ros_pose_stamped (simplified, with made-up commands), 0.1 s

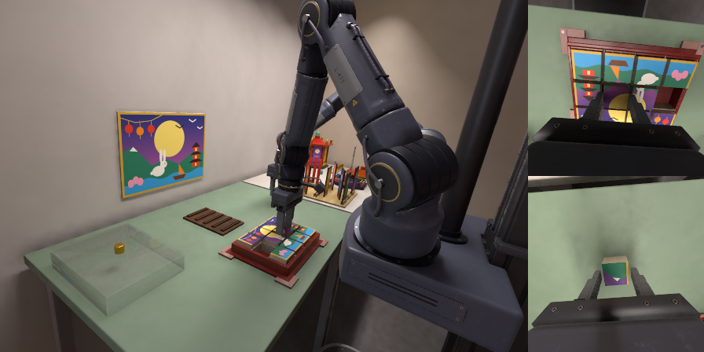R 525 -167 46, 0 0 -100, -100 -9 0, 53. L 348 90 58, 0 1 -100, -6 100 1, 45. Base. Camera 27 704 404, 53 -80 -27, -81 -58 10
right_pose: {position: {x: 0.5251, y: -0.1669, z: 0.0460}, orientation: {x: 0.737, y: -0.676, z: -0.001, w: 0.001}}
right_gripper: {position: 0.0534}
left_pose: {position: {x: 0.3483, y: 0.0899, z: 0.0576}, orientation: {x: -0.032, y: 0.999, z: 0.003, w: 0.000}}
left_gripper: {position: 0.0454}
base: {forward: 0.0000, left: 0.0000, turn_left: 0.000}

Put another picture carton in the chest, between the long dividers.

right_pose: {position: {x: 0.5251, y: -0.1665, z: 0.0461}, orientation: {x: 0.737, y: -0.676, z: -0.001, w: 0.000}}
right_gripper: {position: 0.0504}
left_pose: {position: {x: 0.3481, y: 0.0897, z: 0.0580}, orientation: {x: -0.034, y: 0.999, z: 0.003, w: 0.000}}
left_gripper: {position: 0.0534}
